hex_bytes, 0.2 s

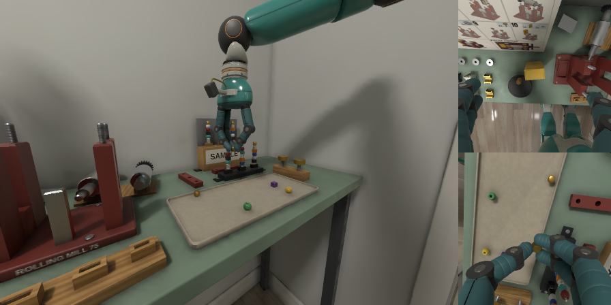R 12 49 370, 0 100 -1, -78 1 63, 1, tips 0 -10 145, 12 7 146, -12 8 147. L -421 -135 124, 0 100 0, 83 0 56, 126, tips 0 75 145, 12 -74 147, -12 -74 147. Base. Head -34 10. Camera 944, 0 18 98, 100 0 0

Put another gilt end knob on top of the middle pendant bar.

5D990279E80A7FF969FFF800800800800800800800800800800800800800800800000800800800800800800800800800800800800800800
